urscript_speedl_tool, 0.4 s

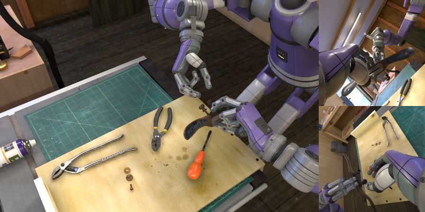R 116 540 534, 56 36 -75, -77 57 -30, 21, tips 15 29 124, 24 65 126, 6 65 125, -10 40 66. L 154 562 452, -69 56 46, 21 76 -61, 25, tips 15 -31 123, 24 -69 125, 6 -71 125, -10 -43 55. Camera 1618, 0 75 66, 100 -1 0

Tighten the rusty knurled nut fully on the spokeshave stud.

speedl(in_tool([-0.001, -0.001, 0.020, -0.01, 0.00, -0.63]), a=5) # right
rq_move(200) # right
set_thumb([0.000, 0.000, 0.000]) # right
set_index([0.000, 0.000, 0.000]) # right
set_middle([0.000, 0.000, 0.000]) # right
set_ring([0.000, 0.000, 0.000]) # right
speedl(in_tool([0.000, 0.000, 0.000, 0.00, 0.00, 0.00]), a=5) # left
rq_move(228) # left
set_thumb([0.000, 0.000, 0.000]) # left
set_index([0.000, 0.000, 0.000]) # left
set_middle([0.000, 0.000, 0.000]) # left
set_ring([0.000, 0.000, 0.000]) # left
